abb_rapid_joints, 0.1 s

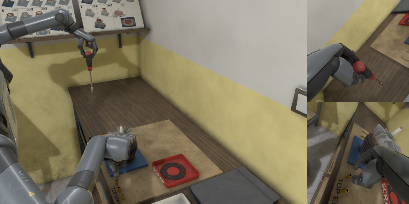R joints 24 67 -46 131 70 -51 -15, 431 -110 68, 0 1 -100, 29 96 1, 7, tips 17 30 124, 25 63 125, 6 44 75, -13 40 66. L joints 111 118 -94 111 113 -67 -6, 499 447 398, 0 0 -100, -94 34 0, 20, tips 16 -28 124, 25 -67 125, 6 -60 123, -14 -43 57. Torso joints 723. Base. Camera 223 -862 738, 40 81 -43, 89 -45 -2
T_ROB_R: MoveAbsJ [23.8,67.4,-46.1,131.4,69.9,-50.8,-14.7], vmax, fine, tool0;
T_ROB_R: g_MoveTo 6.8;
T_ROB_R: Set_thumb [16.7,29.9,123.7];
T_ROB_R: Set_index [24.9,62.6,124.6];
T_ROB_R: Set_middle [5.6,43.8,75.3];
T_ROB_R: Set_ring [-13.1,40.4,66.4];
T_ROB_L: MoveAbsJ [111.3,118.4,-94.1,110.8,112.9,-66.8,-5.6], vmax, fine, tool0;
T_ROB_L: g_MoveTo 19.8;
T_ROB_L: Set_thumb [16.3,-27.5,123.6];
T_ROB_L: Set_index [25.4,-67.3,125.0];
T_ROB_L: Set_middle [5.6,-60.2,123.1];
T_ROB_L: Set_ring [-13.6,-43.1,56.7];
Set_torso [723.1];
Set_base [0.0,0.0,0.0];

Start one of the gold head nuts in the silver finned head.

T_ROB_R: MoveAbsJ [22.4,66.7,-47.0,130.5,67.0,-49.6,-13.3], vmax, fine, tool0;
T_ROB_R: g_MoveTo 6.6;
T_ROB_R: Set_thumb [16.6,30.1,123.6];
T_ROB_R: Set_index [24.9,62.4,124.9];
T_ROB_R: Set_middle [5.6,44.0,74.7];
T_ROB_R: Set_ring [-13.2,40.4,66.4];
T_ROB_L: MoveAbsJ [111.3,118.3,-94.1,110.7,112.8,-66.8,-5.6], vmax, fine, tool0;
T_ROB_L: g_MoveTo 5.0;
T_ROB_L: Set_thumb [19.2,-41.6,119.7];
T_ROB_L: Set_index [24.4,-54.8,121.0];
T_ROB_L: Set_middle [4.6,-58.6,122.4];
T_ROB_L: Set_ring [-13.5,-43.2,56.7];
